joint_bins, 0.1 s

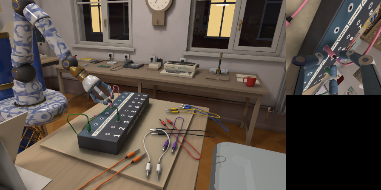R joints -7 10 4 137 -13 -15 8, 533 111 118, 71 21 -68, 65 19 74, 30, tips 0 -22 146, 21 11 147, -21 12 147. Torso joints 507. Base. Camera 1095 -556 478, -45 82 -36, 87 49 1

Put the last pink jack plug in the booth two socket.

134 118 133 132 117 133 139 51 128 128 128 128 128 128 128 128 128 128 128 128 128
